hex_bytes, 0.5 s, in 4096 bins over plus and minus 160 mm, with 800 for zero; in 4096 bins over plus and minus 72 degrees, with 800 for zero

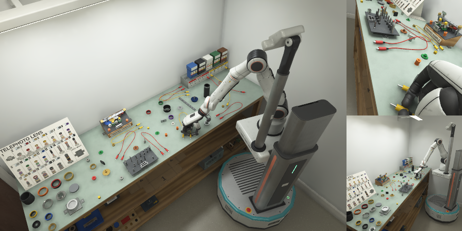R 38 1290 1035, -2 97 -22, -100 0 7, 0, tips 25 53 154, 26 79 156, 9 63 90, -14 59 80, -31 59 73. Base. Camera 2110, -5 72 69, 100 7 0

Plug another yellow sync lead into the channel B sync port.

81380877F800800800FFF800800800800800800800800800800800800800800800800800800
